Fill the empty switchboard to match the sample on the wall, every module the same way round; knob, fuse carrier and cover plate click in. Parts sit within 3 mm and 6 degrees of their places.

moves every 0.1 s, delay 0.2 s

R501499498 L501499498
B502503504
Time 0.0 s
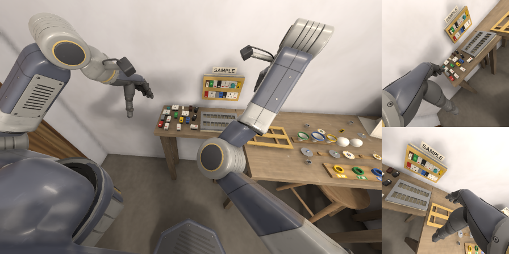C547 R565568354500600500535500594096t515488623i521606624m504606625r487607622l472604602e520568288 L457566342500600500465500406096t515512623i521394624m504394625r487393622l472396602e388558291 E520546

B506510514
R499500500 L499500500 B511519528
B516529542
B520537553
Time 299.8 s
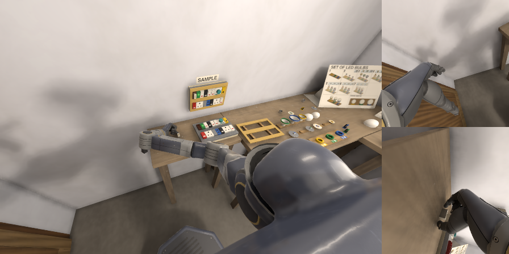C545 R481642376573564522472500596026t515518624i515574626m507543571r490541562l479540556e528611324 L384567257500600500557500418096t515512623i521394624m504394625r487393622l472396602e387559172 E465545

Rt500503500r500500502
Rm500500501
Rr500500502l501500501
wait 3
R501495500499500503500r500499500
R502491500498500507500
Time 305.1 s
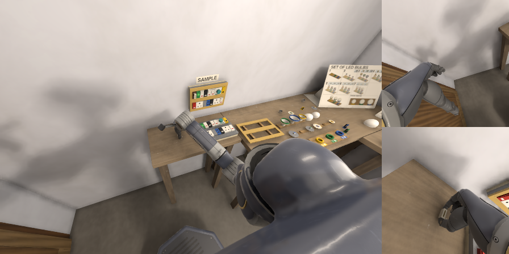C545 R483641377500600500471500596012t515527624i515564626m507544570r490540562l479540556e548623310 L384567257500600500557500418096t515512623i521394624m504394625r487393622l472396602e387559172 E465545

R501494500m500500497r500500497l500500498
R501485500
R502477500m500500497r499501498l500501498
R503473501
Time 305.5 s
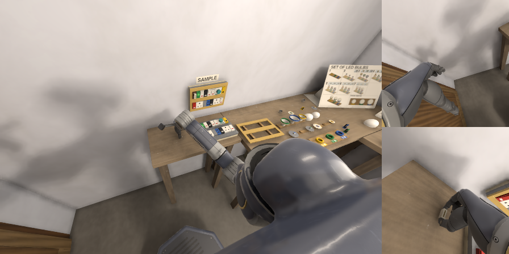C545 R483639377500600500471500596012t515527624i515564626m507544566r491540559l479541553e548622310 L384567257500600500557500418096t515512623i521394624m504394625r487393622l472396602e387559172 E465545

R511475503501500499500
R524479508503499497500m500501499r500501499l500500499
R536484512505498496500
R543490514505498496500e521498495
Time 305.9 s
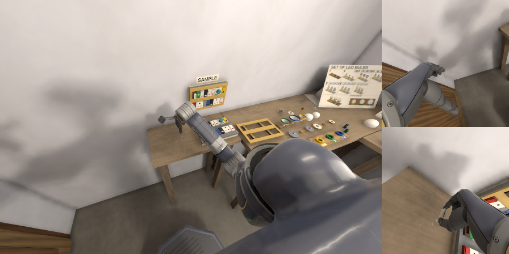C545 R487628379501600501471499596012t515527624i515564626m507544564r490541557l478542552e548619315 L384567257500600500557500418096t515512623i521394624m504394625r487393622l472396602e387559172 E465545

R543494514505498496500r500502499
R539495514505498496500
R531500511504499496500
R522508507503499497500
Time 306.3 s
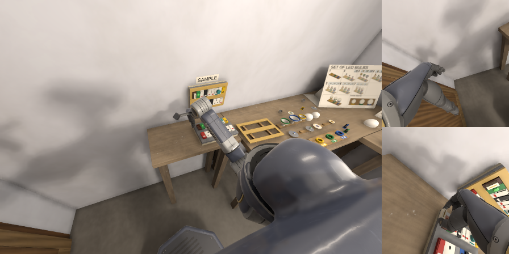C545 R502624385507599508468494595013t515527624i515564626m507545563r490542556l478541551e556619313 L384567257500600500557500418096t515512623i521394624m504394625r487393622l472396602e386559172 E465545

R512512503
R505511501
R502507500
R500503499
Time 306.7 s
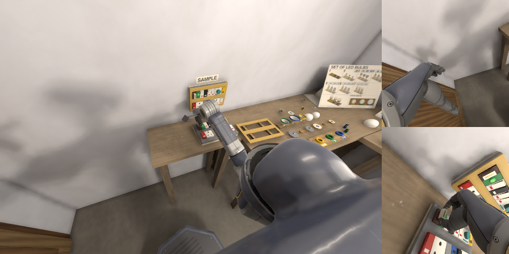C545 R513628388511599513466492594013t515527624i515564626m507545563r490543556l478541551e560621308 L384567257500600500557500418096t515512623i521394624m504394625r487393622l472396602e386559172 E465545

hold
hold
hold
hold
hold
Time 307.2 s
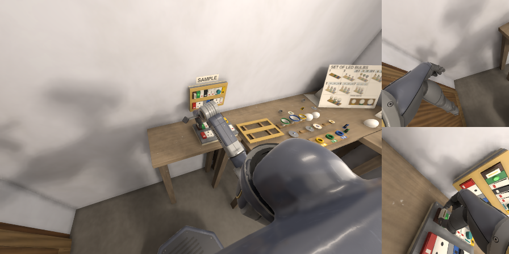C545 R513629388511599513466492594013t515527624i515564626m507545563r490543556l478541551e559621307 L384567257500600500557500418096t515512623i521394624m504394625r487393622l472396602e386559172 E465545

hold
R502501501
R503503502
R502503501
R501502500
R499501498
R498500497
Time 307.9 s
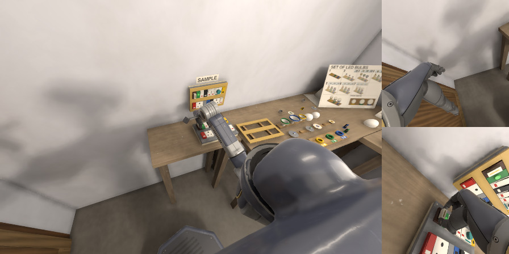C545 R513630389511599513466492594013t515527624i515564626m507545563r490543556l478541551e559622306 L384567257500600500557500418096t515512623i521394624m504394625r487393622l472396602e386559172 E465545

R499500497
R501500498499500501500
R502501499496500504500
R503501501493500507500
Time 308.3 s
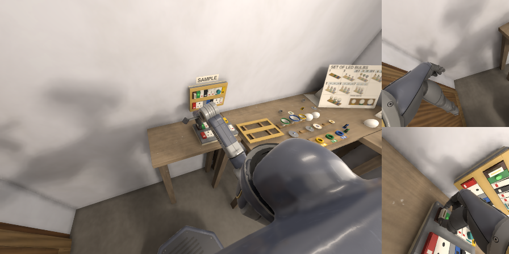C545 R513631389511599513466491594013t515527624i515564626m507545563r490543556l478541551e559622306 L384567257500600500557500418096t515512623i521394624m504394625r487393622l472396602e386559172 E465545

R504502502491500507500
R503503502492500507500
R502503501
R502502500498500501500e503498501
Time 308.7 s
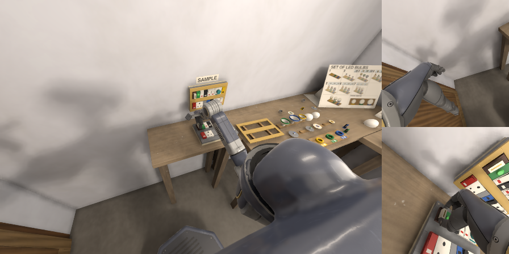C545 R513631389503600504467497594013t514527624i515564626m507545563r490543556l478541551e560621308 L384567257500600500557500418096t515512623i521394624m504394625r487393622l472396602e386559172 E465545

Re503498501
R501502500500500500500
hold
R501502499t503522493i503479492
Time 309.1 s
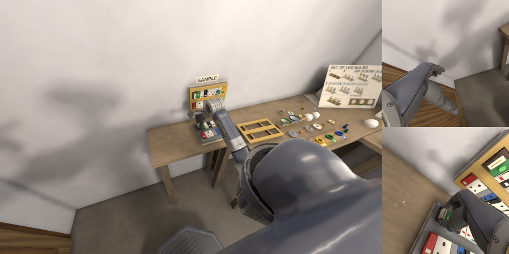C545 R513631389499600499466500594013t515527624i515564626m507545563r490543556l478541551e560620309 L384567257500600500557500418096t515512623i521394624m504394625r487393622l472396602e386559172 E465545

R501503499t505533487i506469486
R501505499t505536485i507466483
R501508499i507465483
R501510499
R501513500
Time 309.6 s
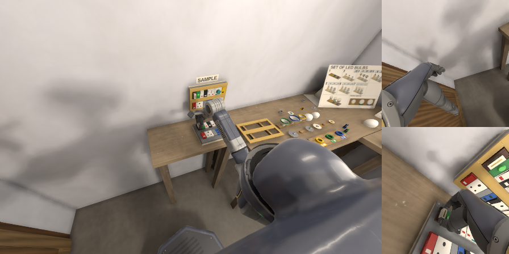C545 R513632389499600500466499594012t515527624i515564625m507545563r490543556l478541551e560620309 L384567258500600500557500418096t515512623i521394624m504394625r487393622l472396602e386559172 E465545

R501515500
hold
hold
R501510500
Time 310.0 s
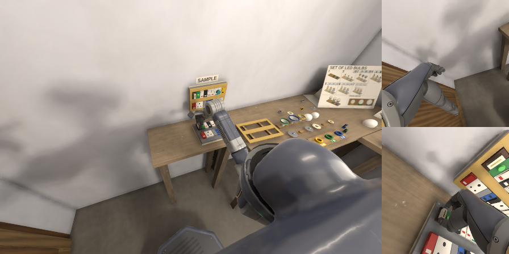C545 R513632390498600501466498594012t515528624i515564625m507545563r490543556l478541551e560620310 L384567258500600500557500418096t515512623i521394624m504394625r487393622l472396602e386559173 E465545

R501505499
R501503499
R501501499
hold
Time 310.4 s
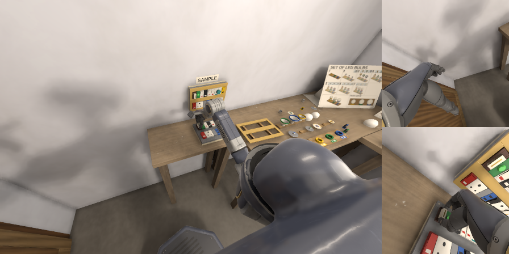C545 R513631389499600500466500594012t515527624i515563625m507545563r490543556l478541551e560620309 L384567258500600500557500418096t515512623i521394624m504394625r487393622l472396602e386559172 E465545

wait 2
Rt502519494i503481493
Rt500499500i500499500
Rt500498500i500501500
Rt500497500i500502500
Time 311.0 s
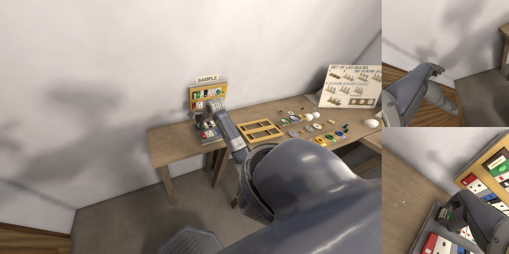C545 R513631389499600500466500594012t515527624i515564625m507545563r490543556l478541551e560620309 L384567257500600500557500418096t515512623i521394624m504394625r487393622l472396602e386559172 E465545

Rt500497500i500503500
Rt500494500i500508500m500500502r500499502l500499501
Rt500495500i500508500m500500506r500497503l501497503
Rt500497500i500508500m499498507r500499505l501498505
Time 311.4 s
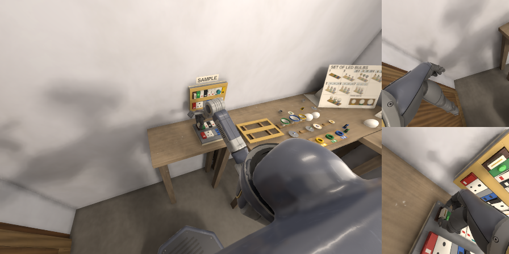C545 R513632389499600500466500594018t515523624i515568626m507545563r490543556l478541551e560620309 L384567257500600500557500418096t515512623i521394624m504394625r487393622l472396602e386559172 E465545

Ri500503500m499499507r500499503
Rt500501500i500499500m499500505r500500502
Rm500500504r500500504l500500502
Rm500500502
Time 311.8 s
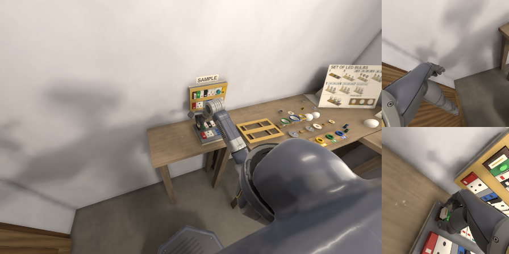C545 R514632389499600500466500594025t515519624i515576626m506543571r490541561l479539556e560620309 L384567257500600500557500418096t515512623i521394624m504394625r487393622l472396602e386559172 E465545

Rl500500502
Rr500500502l500500502
hold
Rr500499501
Rr500499501l501500501
hold
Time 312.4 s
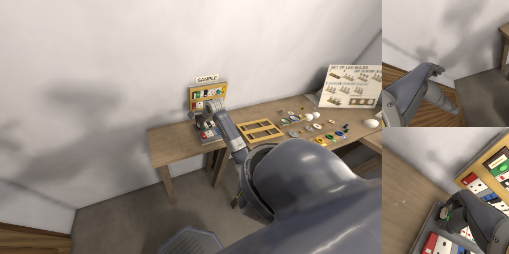C545 R514632389499600500466500594023t515520624i515574626m506543574r490540566l478539559e560620309 L384567257500600500557500418096t515512623i521394624m504394625r487393622l472396602e386559172 E465545

hold
R500494500
R500488500
R500485499
R501487497
R504492491
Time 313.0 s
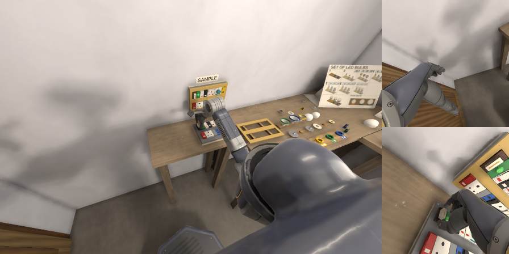C545 R513630389499600500466500594023t515520624i515574626m506543574r490540566l479539560e560619310 L384567257500600500557500418096t515512623i521394624m504394625r487393622l472396602e386559172 E465545

R506496486
R505499486500500499500
R504500489e504503494
R503500494
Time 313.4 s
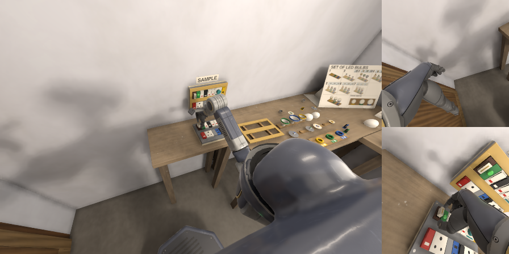C545 R515626386499600500466500594023t515520624i515574626m506543574r490540566l479539560e561619309 L384567257500600500557500418096t515512623i521394624m504394625r487393622l472396602e386559172 E465545

R501500498
hold
hold
hold
R502501499
